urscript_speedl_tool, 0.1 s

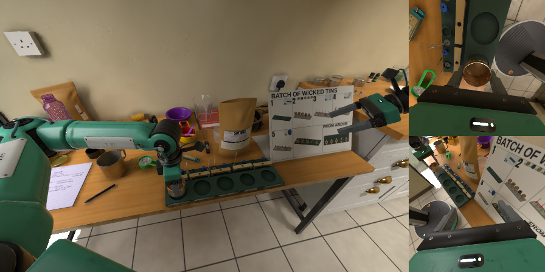R 449 289 443, -72 64 27, 35 0 94, 100. L -98 460 319, 0 100 0, 20 0 -98, 60. Base. Head 18 38. Camera 522, 0 62 79, 100 0 0

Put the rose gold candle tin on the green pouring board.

speedl(in_tool([0.000, 0.000, 0.000, 0.00, 0.00, 0.00]), a=5) # right
rq_move(23) # right
speedl(in_tool([-0.002, -0.008, 0.010, 0.00, 0.00, 0.00]), a=5) # left
rq_move(124) # left
set_base([0.000, 0.000, 0.00])
set_head([0.00, 0.00])
